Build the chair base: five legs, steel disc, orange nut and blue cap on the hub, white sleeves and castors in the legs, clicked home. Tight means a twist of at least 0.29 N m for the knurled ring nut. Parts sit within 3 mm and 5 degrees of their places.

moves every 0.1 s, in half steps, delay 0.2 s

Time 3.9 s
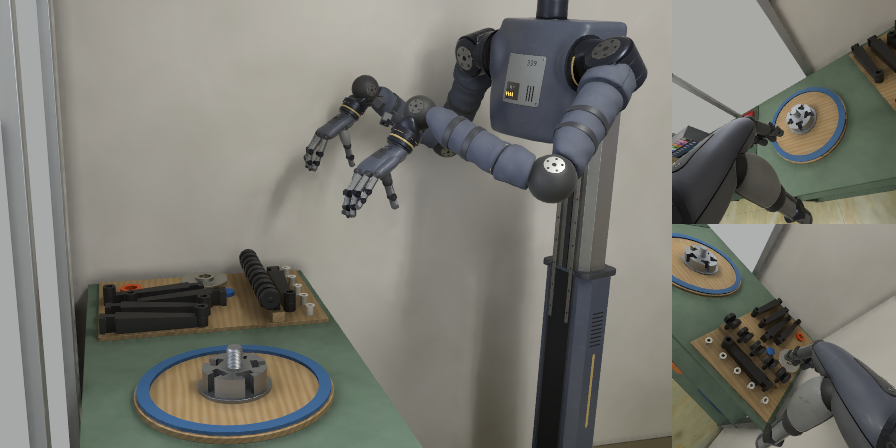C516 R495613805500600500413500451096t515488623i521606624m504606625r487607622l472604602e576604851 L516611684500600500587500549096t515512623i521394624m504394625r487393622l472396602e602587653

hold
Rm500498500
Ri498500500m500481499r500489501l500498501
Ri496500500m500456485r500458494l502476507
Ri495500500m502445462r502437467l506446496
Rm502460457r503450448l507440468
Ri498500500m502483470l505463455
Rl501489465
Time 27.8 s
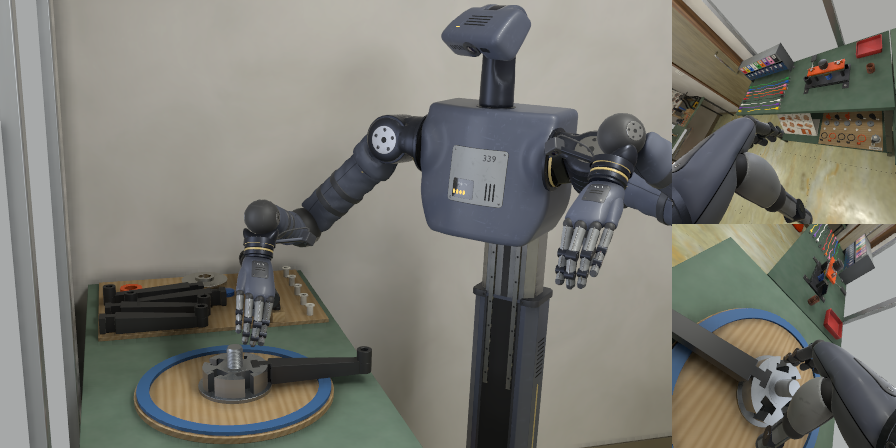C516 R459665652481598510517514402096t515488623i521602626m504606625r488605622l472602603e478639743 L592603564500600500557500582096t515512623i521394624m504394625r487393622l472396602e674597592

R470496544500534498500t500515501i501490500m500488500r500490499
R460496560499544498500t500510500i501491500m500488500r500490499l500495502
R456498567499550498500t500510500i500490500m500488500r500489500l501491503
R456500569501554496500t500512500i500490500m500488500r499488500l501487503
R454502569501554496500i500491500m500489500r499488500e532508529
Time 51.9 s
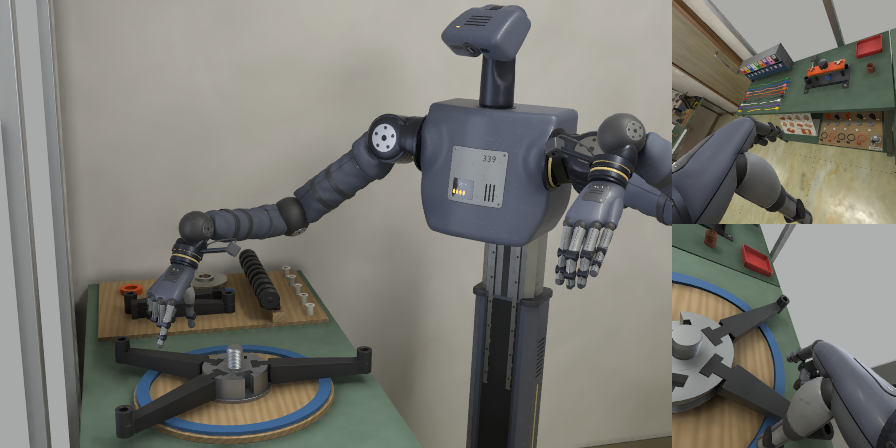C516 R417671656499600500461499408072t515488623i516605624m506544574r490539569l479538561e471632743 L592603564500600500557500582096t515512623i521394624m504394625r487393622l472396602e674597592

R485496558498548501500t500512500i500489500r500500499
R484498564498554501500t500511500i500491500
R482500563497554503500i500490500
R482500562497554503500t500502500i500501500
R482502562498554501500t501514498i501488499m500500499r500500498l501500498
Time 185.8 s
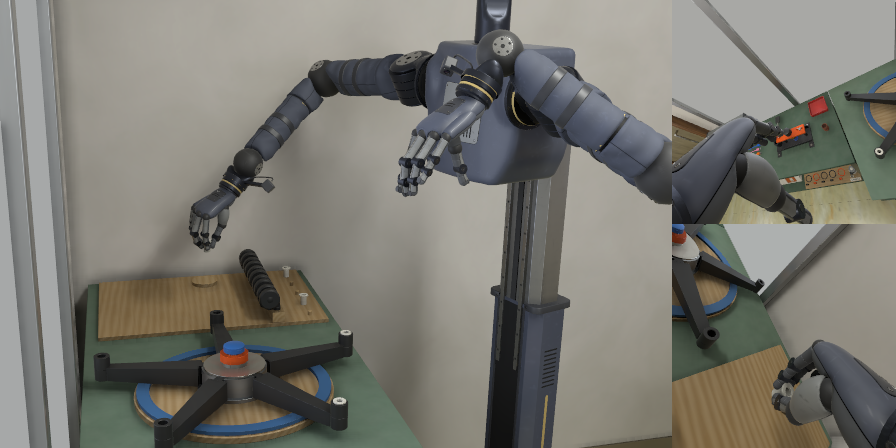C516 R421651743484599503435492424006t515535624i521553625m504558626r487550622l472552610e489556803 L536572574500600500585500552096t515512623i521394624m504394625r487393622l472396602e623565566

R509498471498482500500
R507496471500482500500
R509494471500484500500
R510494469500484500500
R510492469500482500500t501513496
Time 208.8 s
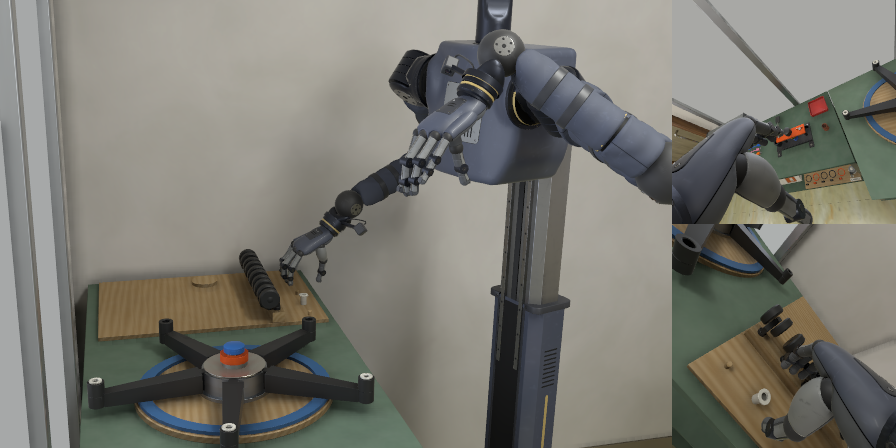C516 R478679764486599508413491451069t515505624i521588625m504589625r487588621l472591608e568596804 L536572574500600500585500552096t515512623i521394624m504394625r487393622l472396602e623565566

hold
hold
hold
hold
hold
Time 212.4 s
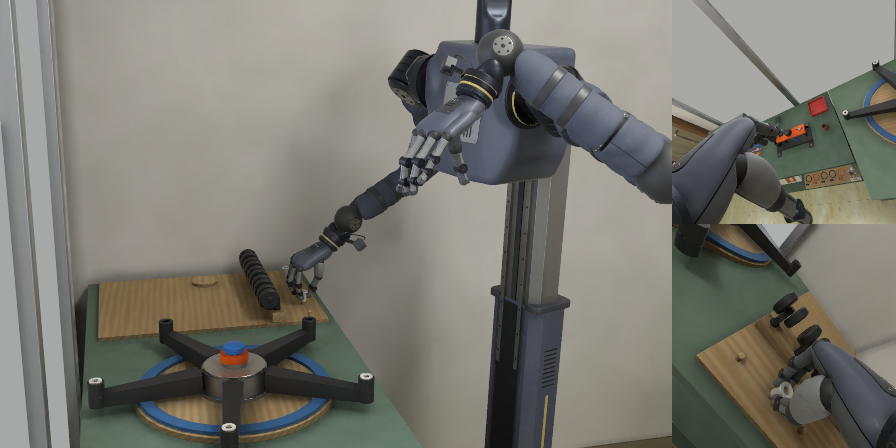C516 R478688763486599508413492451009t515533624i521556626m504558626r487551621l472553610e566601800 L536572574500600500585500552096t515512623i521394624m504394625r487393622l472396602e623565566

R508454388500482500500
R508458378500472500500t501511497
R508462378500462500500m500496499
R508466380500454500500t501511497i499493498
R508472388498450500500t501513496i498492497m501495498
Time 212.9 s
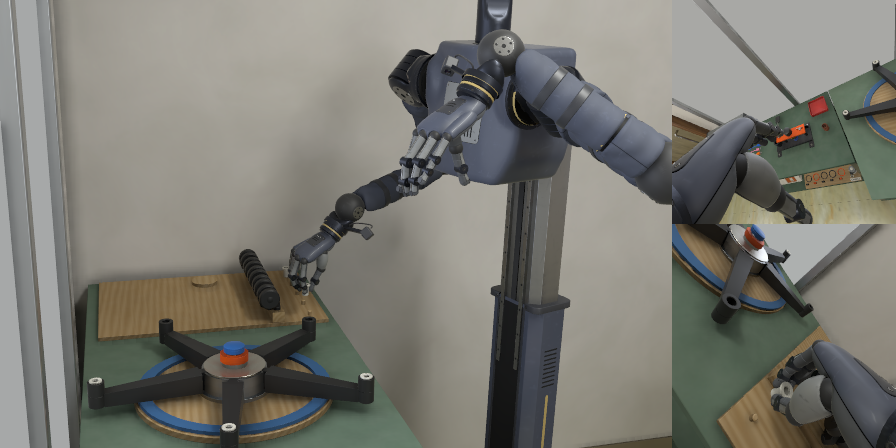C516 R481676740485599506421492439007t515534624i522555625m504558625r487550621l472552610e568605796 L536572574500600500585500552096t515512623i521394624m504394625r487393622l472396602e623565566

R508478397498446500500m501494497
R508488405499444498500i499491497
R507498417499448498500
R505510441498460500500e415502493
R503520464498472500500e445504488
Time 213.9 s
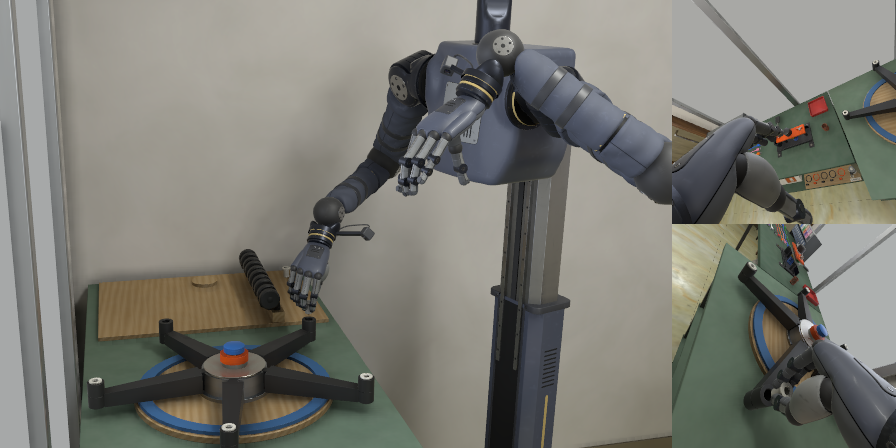C516 R484672701485599495479491403007t515534624i522554626m504558625r487550621l472552610e529608796 L536572574500600500585500552096t515512623i521394624m504394625r487393622l472396602e623565566

R501516496
R501516496
R500512500
R502512500
R500510500
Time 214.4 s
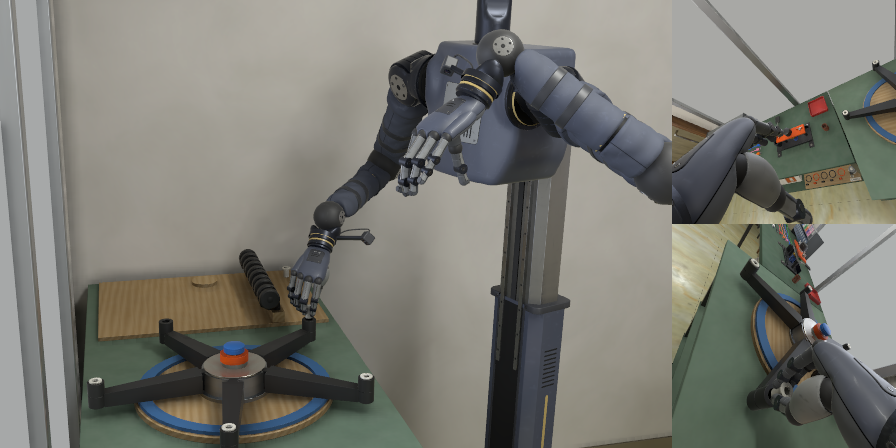C516 R485675700484599495479492402007t515534624i522554626m504558625r487550621l472552610e530610795 L536572574500600500585500552096t515512623i521394624m504394625r487393622l472396602e623566566

R500506500
hold
R500504502502500500500
hold
hold
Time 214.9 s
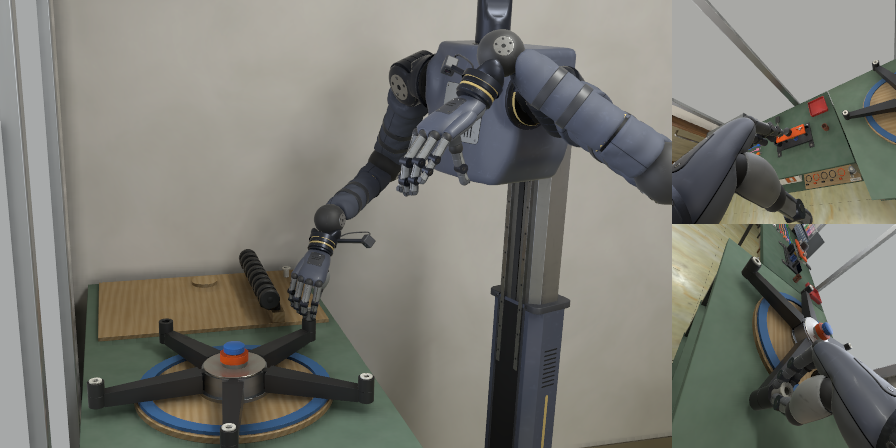C516 R485676700484599495479492402007t515534624i522554626m504558625r487550621l472552610e530610795 L536572574500600500585500552096t515512623i521394624m504394625r487393622l472396602e623565566

Rt500510497i499495498m500496498
Rt500503499i500498499m500498499
Rt500499500i500501500m500501500r500501500l500501500
Rt500498500i500502500m500502500r500503500l500503500
Rt500497500i500503500m500503500r500504500l500504500
R500500500t500496500i500504500m500504500r500505500l500505500
Rt500489500i500517499m500511500r500515500l500517500
Rt500491500m500511500r500519500l500515500
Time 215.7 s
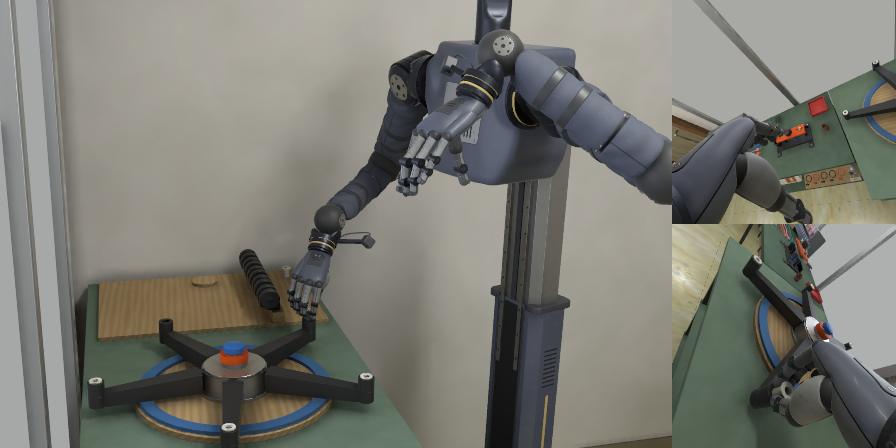C516 R485677700484599496479493402012t515532624i522557626m504560625r487552621l472554610e530610794 L536572574500600500585500552096t515512623i521394624m504394625r487393622l472396602e623566566

Ri499511500l500510500
Rl500507499
hold
Ri500499500
R500496500
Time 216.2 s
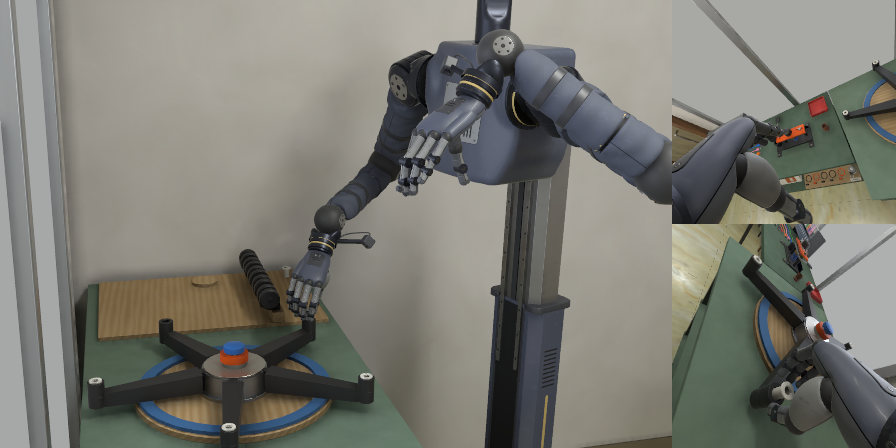C516 R485677700484599496479493402036t515522624i521573625m504572625r487572621l472570610e530610794 L536572574500600500585500552096t515512623i521394624m504394625r487393622l472396602e623566566

R500480500
R499464504500500498500
R500466515502500490500
R502480525505500481500
R499494527505500479500
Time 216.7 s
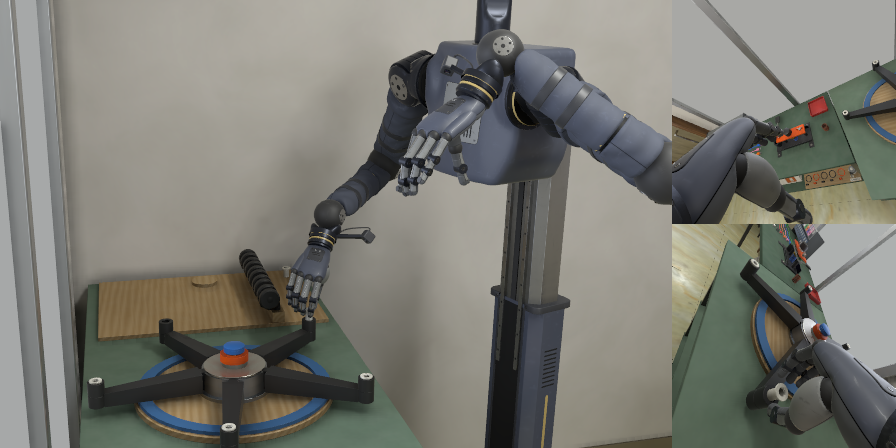C516 R485674700484599496479493402036t515521624i521572625m504572625r487573621l472575609e529609796 L536572574500600500585500552096t515512623i521394624m504394625r487393622l472396602e623566566

R498504522503500480500
R501514513
R501520504501500496500
R502526500
R503534505
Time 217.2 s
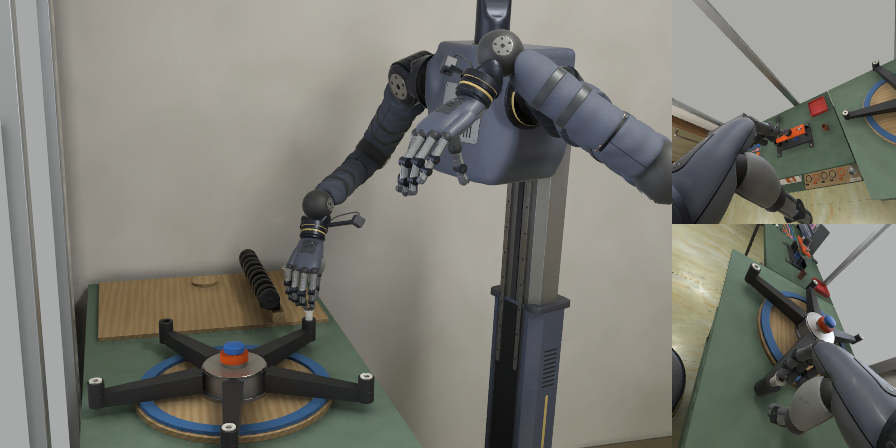C516 R485671706500600500479499402036t515521624i521572625m504572625r487573621l472575609e522603799 L536572574500600500585500552096t515512623i521394624m504394625r487393622l472396602e623566566

R502540507
R502544509i500502500m501502501
R502542507i500503501
R502538507
R504536509m500504502
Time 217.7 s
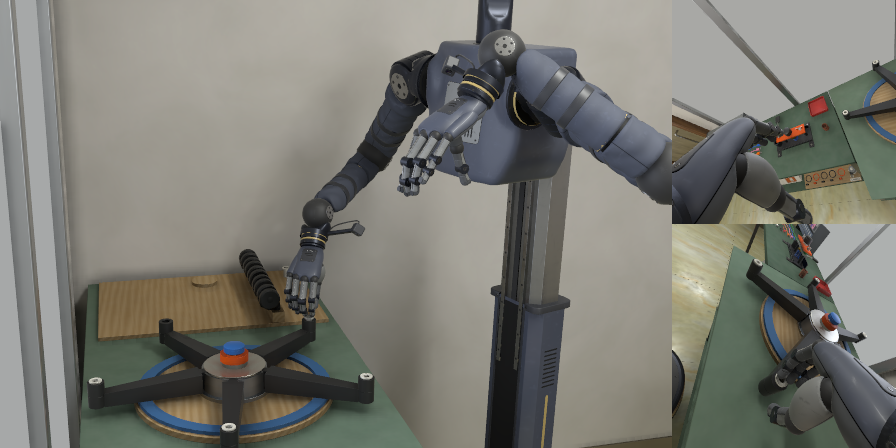C516 R485677706500600498479498402035t515521624i521571625m504571624r487573621l472575609e522605798 L536572574500600500585500552096t515512623i521394624m504394625r487393622l472396602e623565566

Ri500506502
Ri500507503m500505503
Rm500506503
Ri500506502m500504502r500499500l501499500
R503526511t500501501i500504502m500503502
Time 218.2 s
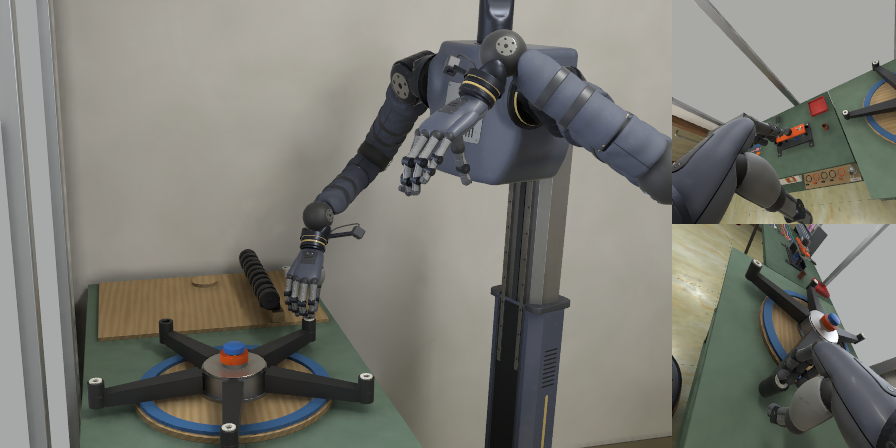C516 R485677705499600496478496402033t515521624i521569624m504570624r487573621l472575609e522605798 L537572574500600500585500552096t515512623i521394624m504394625r487393622l472396602e623565566

R502514509t500501500i500505502
R503504505509500498500m500503502
R500496506
R498486516504506499500i501503501
R495480534501514502500i501500500e521482522
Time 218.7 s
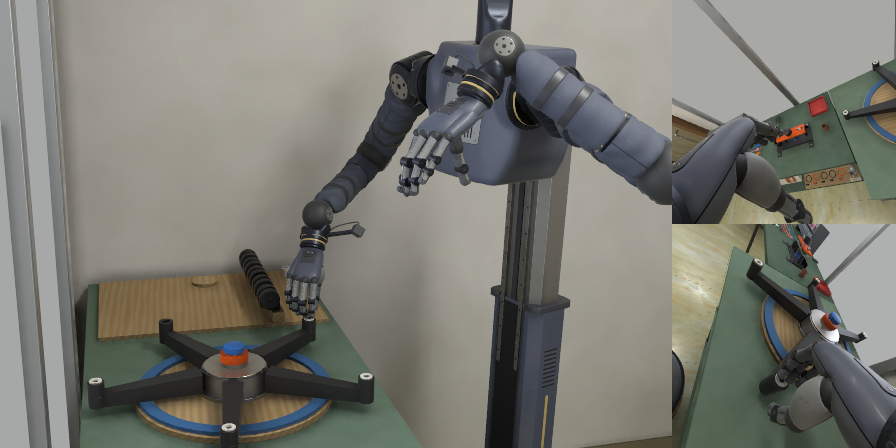C516 R485677706500600498479498402034t515522624i521571626m504572626r487572621l473574609e522605798 L536572574500600500585500552096t515512623i521394624m504394625r487393622l472396602e623566566

R491484566501526504500i500498499m500498499e543466540
R485494597501536504500e558454548
R481502615499542504500e571452545
R480504621501544504500
R480506621500546506500
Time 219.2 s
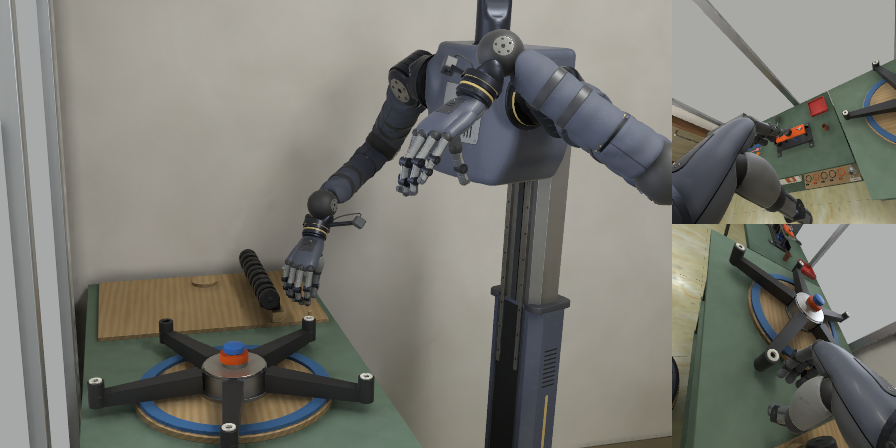C516 R483673717498600500465499406035t515522624i521572626m504572626r487572621l473574609e530597806 L536572574500600500585500552096t515512623i521394624m504394625r487393622l472396602e623566566

R480506621502546507500
R480506621503546505500
R480508621503546505500
R479510623503546505500
R479510623505548505500
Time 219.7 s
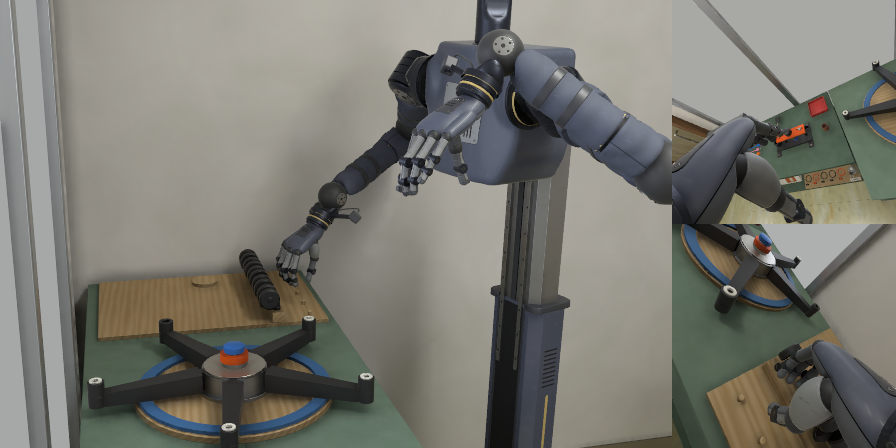C516 R476674752494600501427496432034t515522624i521571625m504571625r487572621l473574609e550588813 L536572574500600500585500552096t515512623i521394624m504394625r487393622l472396602e623566566

R480508621505548505500
R478508618505546505500
R478510618505546503500
R478512618503546503500
R480514612503544503500
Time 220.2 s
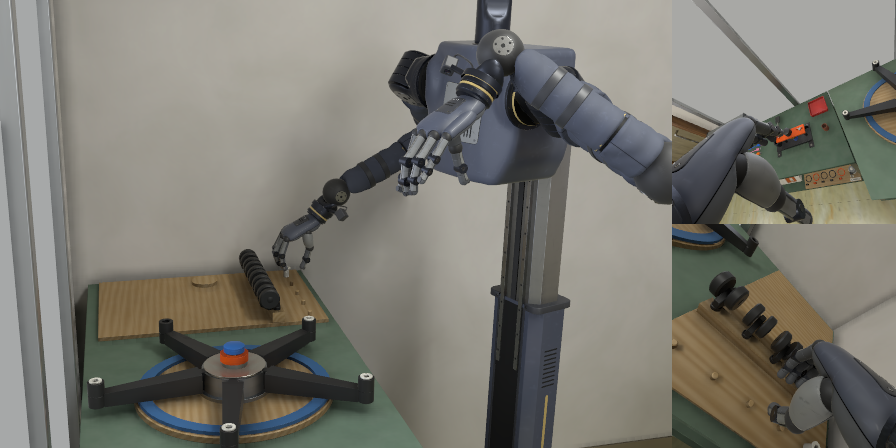C516 R470676786491599507405494469034t515522624i521571625m504571625r487572621l473574609e564591809 L536572574500600500585500552096t515512623i521394624m504394625r487393622l472396602e623566566

R480514602505540503500
R486514579506530501500
R491512551504520501500
R494508523502510500500
R497504505500504500500
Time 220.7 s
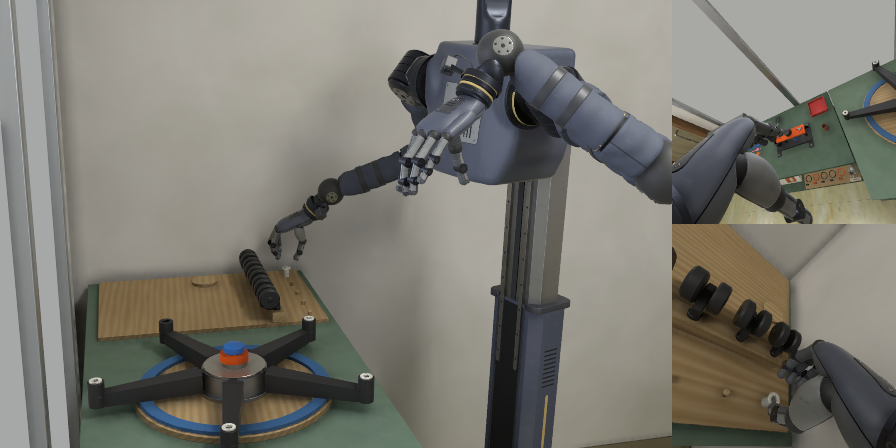C516 R465679813493599513400492504034t515522624i521571625m504571625r487572621l473574609e564599803 L536572574500600500585500552096t515512623i521394624m504394625r487393622l472396602e623566566

R500500500
hold
R500502500
R500516500
R500532498501500502500
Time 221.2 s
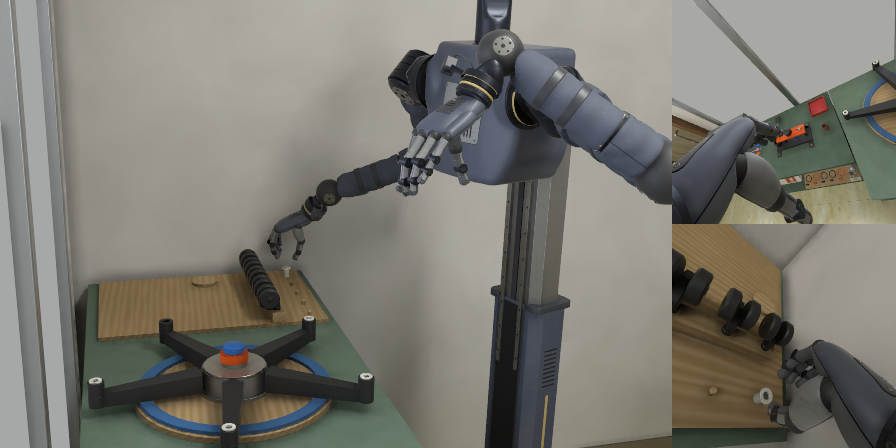C516 R464680817494599515401492511034t515522624i521571625m504571625r487572621l473574609e563601801 L536572574500600500585500552096t515512623i521394624m504394625r487393622l472396602e623566566

R500540498
R502538499500500500500
R502530500
R500522500
hold
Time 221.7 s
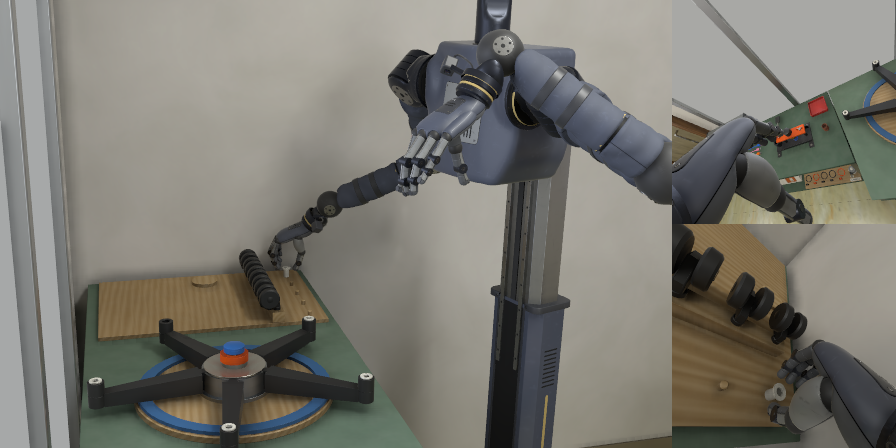C516 R464688817493599515401491511034t515522624i521571625m504571625r487572621l473574609e561605799 L536572574500600500585500552096t515512623i521394624m504394625r487393622l472396602e623566566

hold
R502500500
hold
hold
hold
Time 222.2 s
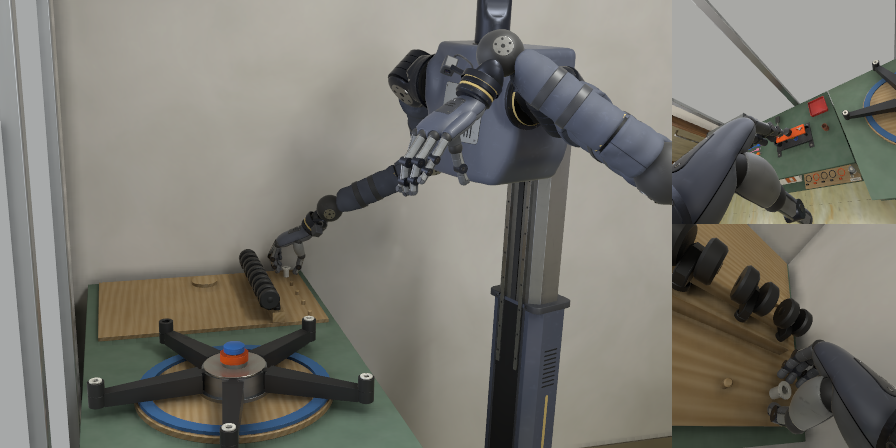C516 R464691817493599515401491511034t515522624i521571625m504571625r487572621l473574609e560606798 L536572574500600500585500552096t515512623i521394624m504394625r487393622l472396602e623566566

Rt500504500i500495500m500495500r500496500l500495500
hold
Rt500504500i500495500m500495500r500496500l500495500
Rt500504500i500495500m500495500r500496500l500495500
Ri500495500m500495500r500496500l500495500
Rt500503500i500495500m500495500r500496500l500496500
Rt500504500i500495500m500494500r500496500l500496500
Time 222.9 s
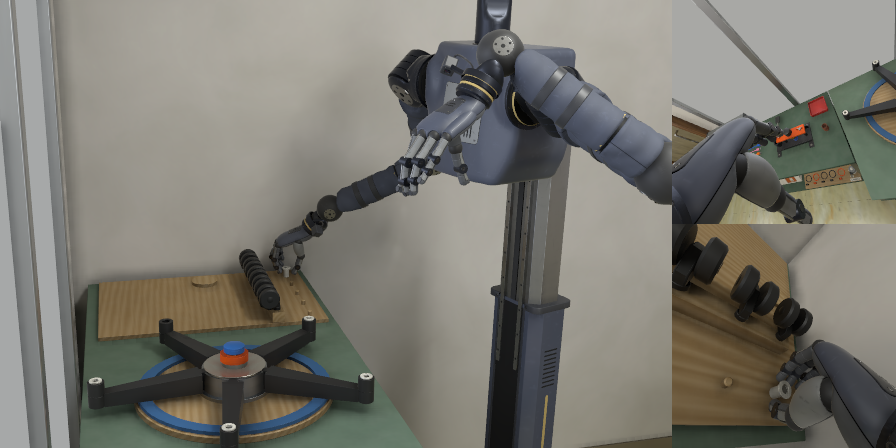C516 R464691817493599515401491511023t515527624i521565625m504565626r487567621l473568609e560606798 L536572574500600500585500552096t515512623i521394624m504394625r487393622l472396602e623566566

Ri500495500m500494500r500496500l500496500
Rt500504500i500494500m500494500r500496500l500496500
Rt500501499i500499499m500499499r500493500l500494500
Rt500506498i500497498m500498498r500492500l500494500
Rt501512497i500495498m500497498
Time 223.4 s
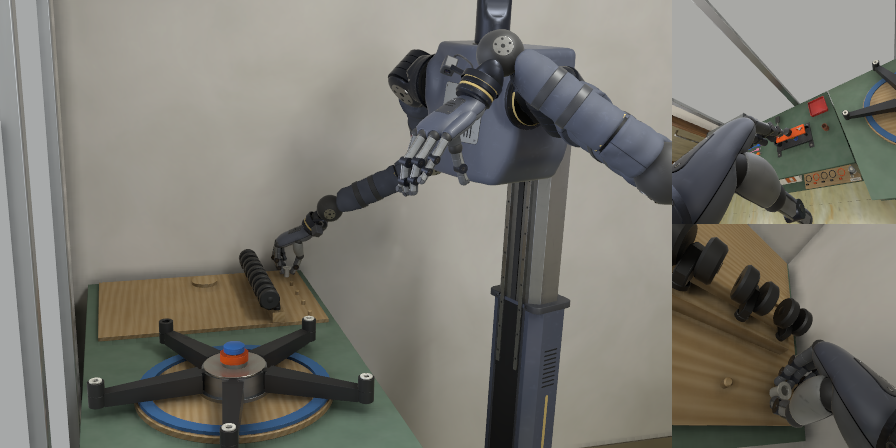C516 R464691817493599515401491511012t515531624i521558626m504558626r487560621l473561609e560606798 L536572574500600500585500552096t515512623i521394624m504394625r487393622l472396602e623566566

Rt501513496i499493498m500496498
Ri499492498
R500486500i499491497m500494498l500499500
R500462500
R492438483t500506499i500494498m501496499
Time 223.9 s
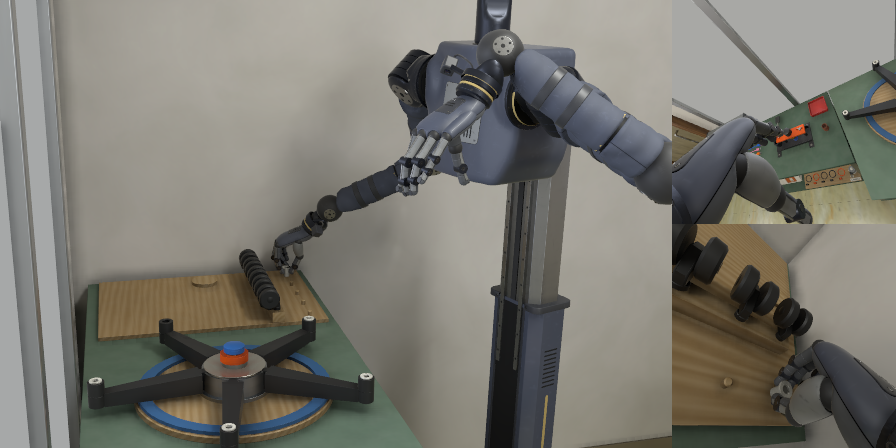C516 R464691817493599515401491511008t516535623i521558626m504558625r487552621l472555609e560606798 L536572574500600500585500552096t515512623i521394624m504394625r487393622l472396602e623566566

R480420458
R464418431
R453432408t500508497
R445448393t500509497m500496498
R442460388
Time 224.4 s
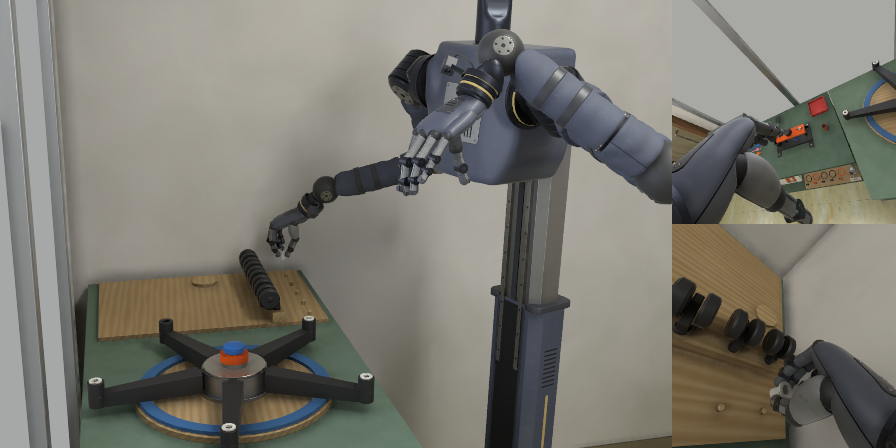C516 R461676811493599515401491511009t515533624i521557625m504557626r487552621l472554609e564605797 L536572574500600500585500552096t515512623i521394624m504394625r487393622l472396602e623566566

R442468386t501510497i499494498
R440474386t501512497i499493498
R441478384m500495498
R441482382
R441488382i500492497
